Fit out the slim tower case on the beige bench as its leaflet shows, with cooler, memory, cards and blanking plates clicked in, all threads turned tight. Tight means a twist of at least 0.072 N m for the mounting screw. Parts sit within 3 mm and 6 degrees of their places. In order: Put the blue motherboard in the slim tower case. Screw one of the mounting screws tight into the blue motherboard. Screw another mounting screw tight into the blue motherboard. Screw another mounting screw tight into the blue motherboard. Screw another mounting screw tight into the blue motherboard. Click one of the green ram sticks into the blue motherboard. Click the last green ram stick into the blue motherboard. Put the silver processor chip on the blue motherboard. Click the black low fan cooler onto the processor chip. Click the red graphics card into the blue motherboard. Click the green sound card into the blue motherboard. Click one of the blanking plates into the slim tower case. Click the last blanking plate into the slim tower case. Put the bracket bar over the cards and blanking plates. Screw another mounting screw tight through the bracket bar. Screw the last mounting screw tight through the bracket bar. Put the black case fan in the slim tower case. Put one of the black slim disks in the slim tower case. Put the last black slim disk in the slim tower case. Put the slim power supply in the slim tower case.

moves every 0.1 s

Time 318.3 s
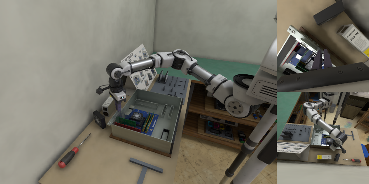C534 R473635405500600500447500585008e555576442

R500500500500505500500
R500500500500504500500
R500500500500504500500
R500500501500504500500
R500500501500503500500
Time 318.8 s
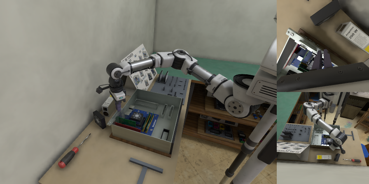C534 R473635405500600500453500588008e555576442

hold
R500500500500501500500
hold
hold
R500500500501500500510
R500500500501500500505
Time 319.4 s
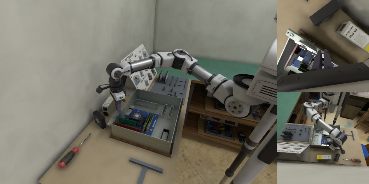C534 R473635405500600500454500589008e555576442

hold
hold
R500501500500499500500
R500500500500493500500
R501500500500487500500
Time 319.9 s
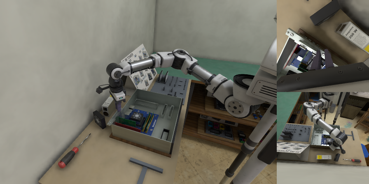C534 R473635405500600501451499587013e555576442

R501501499500484500500
R501501499500484499500
R501501499500483499500
R501501499500483500500
R501501499500483500500
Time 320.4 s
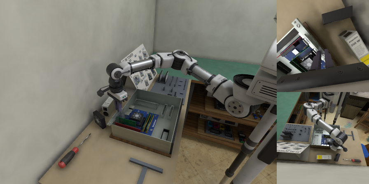C534 R473635405500600501427500569012e555577442

R501501500500484500500
R502501502500483500500
R504501503500483499500
R503500504500483499500
R503500504500483499500
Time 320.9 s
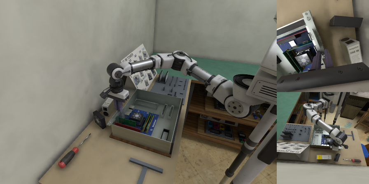C534 R474635405500600500410500543012e556579443

R503500503500482500500
R504500503501483500500
R503500498500490500500
R504500497500496499500
R505500502
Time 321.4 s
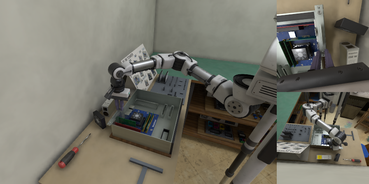C534 R475635406500600501403500523013e557579444

R505500508
R500500510
R495500506
R492500497
R494500488
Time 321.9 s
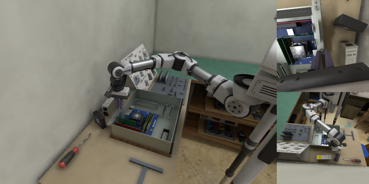C534 R475635409502600501402501522014e556580443

R500500487
R506500493
R508500504
R506500510
R501500511
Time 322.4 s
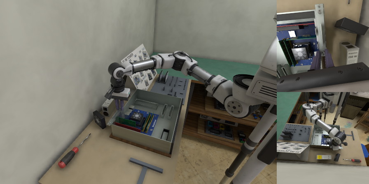C534 R475635407500600501402500522014e557579444

R494500506
R492500497
R494501489
R498500491
R502501496500502501500
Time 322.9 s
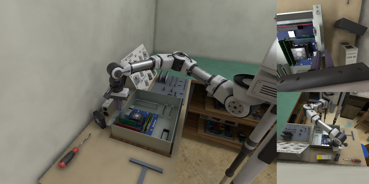C534 R474635406501600501402501522013e556579443

R502501500500508501500
R501500500500514500500
R500500499500517500500
R499501498500517500500
R498500497500517500500
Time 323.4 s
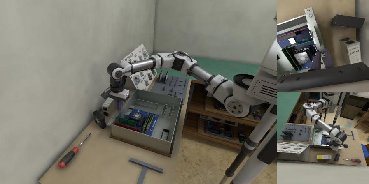C534 R475635406501600501410500544013e556578443

R497500496500516500500
R498500497500511501500
R497501498499504501487
hold
hold
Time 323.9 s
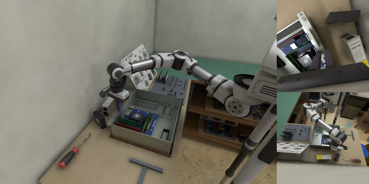C534 R475635405501600501418501557013e556578442

R497500497500500501500
hold
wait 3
R498501497
hold
hold
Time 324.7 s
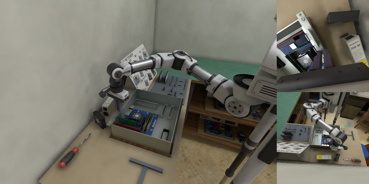C534 R474635406501600501418500558008e556578442

R498501497499504501500
R498501497499509501500
R500500500500500500500
hold
hold
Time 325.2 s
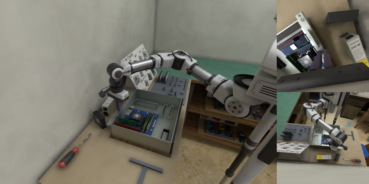C534 R474635406501600501420500559008e556577442

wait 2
R500500500500501500500
R499501499500506500500
R498501498499512501500
R498501498499516501500
R498501499500516501500
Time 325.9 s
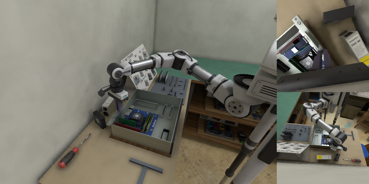C534 R474635405501600501429500570008e556577442

R498501499500516500500
R498501500500516500500
R498501500500517500500
R498501500500516501500
R498501500500510501500
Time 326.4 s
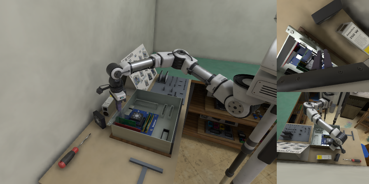C534 R474635405501600501451500587008e555576442

hold
R499501500
hold
R499501500500500500510
R499501500500500500505
hold
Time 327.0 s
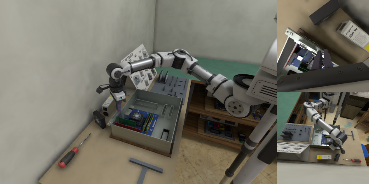C534 R474635405501600501454500589009e555576442

hold
hold
hold
hold
hold
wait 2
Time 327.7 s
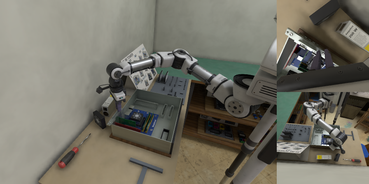C534 R473635405501600501454500589013e555576442

R499500499500494500500
R499500498500487500500
R500500498500483500500
R500500499500483500500
R500500499500483500500
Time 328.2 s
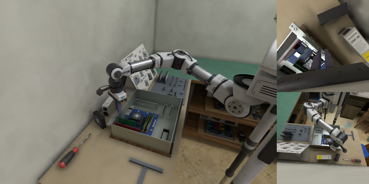C534 R473635405501600501436500577013e555577442

R501500499500483500500
R501500499500484500500
R501500500500485500500
R501500500500490500500
R500500500
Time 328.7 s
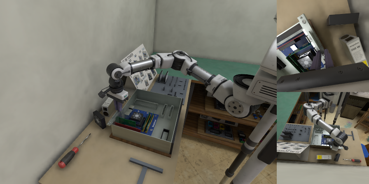C534 R474635404500600501418500557012e555578442

hold
R500500500500500500487
hold
hold
hold
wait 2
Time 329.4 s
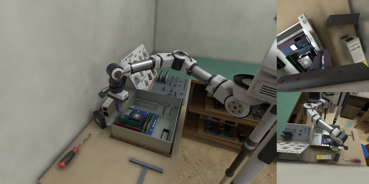C534 R474635404500600501418500557008e555578442

hold
hold
R500500500500505500500
R500500500500509500500
R500500500500511500500
R500500500500511500500
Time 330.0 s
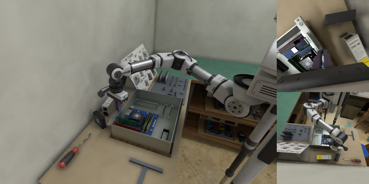C534 R473635405500600501425500566008e555577442

R500500500500497500500
hold
hold
hold
hold
R500500500500505500500
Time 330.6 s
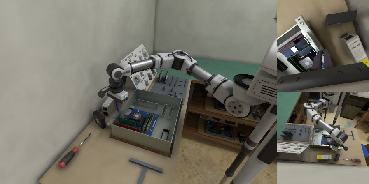C534 R473635405500600501423500563008e555577442

R500500500500511499500
R500500500499514499500
R500500500499515500500
R500500500500515500500
R500500501500515500500
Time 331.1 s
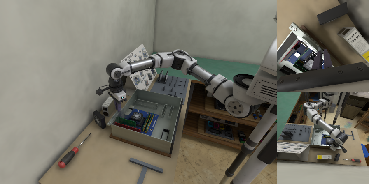C534 R473635405501600500441500581008e555577442

R500500500500514500500
R500500500500513500500
R500500500500509500500
hold
hold
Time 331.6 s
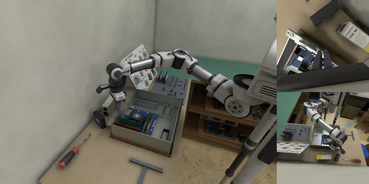C534 R473635405500600500454500589008e555576441

R500500500500500500510
R500500500500500500505
hold
hold
hold
hold
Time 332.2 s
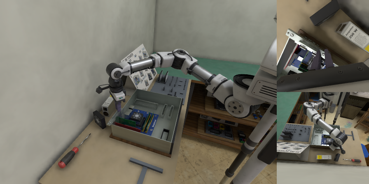C534 R473635405500600500454500589013e555576441

hold
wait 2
R499491499500499500527
R497483499500496500500
R492485498500486500500
R489493498500475499500
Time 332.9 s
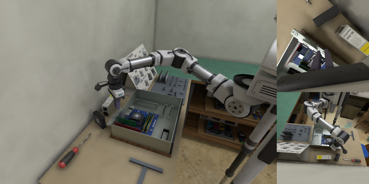C534 R472630405500600500446500584013e554574440

R486499498500470500500
R485500497500469500500
R485500497500469500500
R484500497500468500500
R484500497500469500500
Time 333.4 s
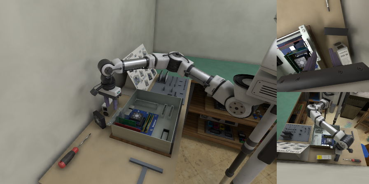C534 R465630403501600500412501548040e547578435

R484500497500469501500
R485500497500469501500
R485500497500469500500
R484500497500469500500
R484501497500469501500
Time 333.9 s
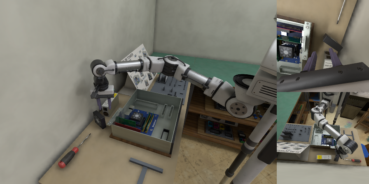C534 R455630401501600500401501487040e541580428

R485501497500469501500
R485500497501468500500
R485500497501468500500
R486503498500471500500
R490510499500480500500
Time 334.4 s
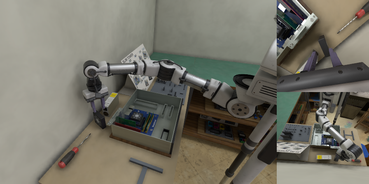C534 R448630400501600500423500436040e535582419

R494516499500490501500
R498512499
hold
R500500500500500500500
hold
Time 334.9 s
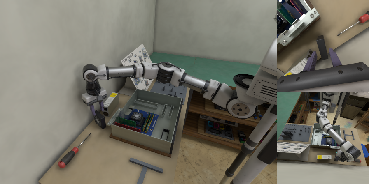C534 R446635399500600500429500429040e534585419

hold
R501507501501499499500
R501513502502499497500
R500516501
R500515500
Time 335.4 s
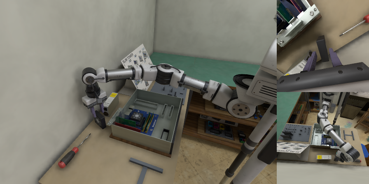C534 R446639400503600502430503429040e533587417

R500515500
R500514500
R500509500
hold
hold
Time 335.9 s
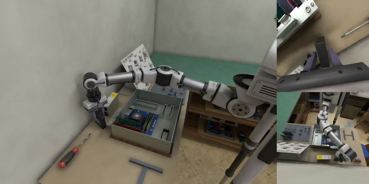C534 R446645400503600502430503429040e533589418

R500499500500500500460
hold
hold
R500500500
hold
hold
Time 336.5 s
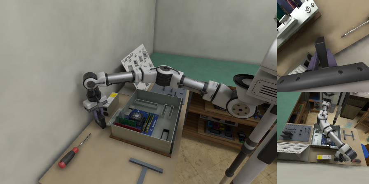C534 R446644400503600502430503429024e533589418

hold
hold
R500490500
R500478500
R500463500
R501453499
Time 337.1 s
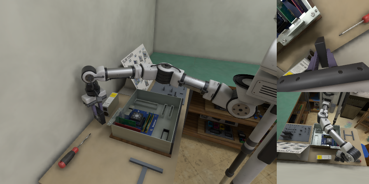C534 R446633400503600502430503429024e533585417

R508449497500501500500
R517452494500504500500
R531466491500511500500
R544481488500518500500
R551493486500521500500
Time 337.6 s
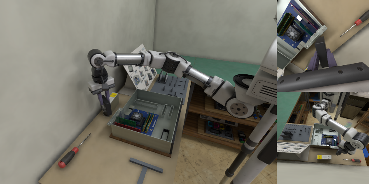C534 R461616396502600502418502443024e541574425

R553498484499521500500
R553500484499520499500
R553501484499520499500
R553500484499520499500
R553500484499521500500
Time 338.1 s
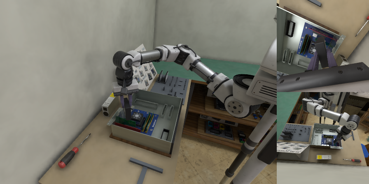C534 R489615388502600501403502476024e558569441

R553500484500521500500
R552501484500520499500
R553501484499520499500e526496513
R553500484499520500500e524503514
R553501484499520500500e524501512
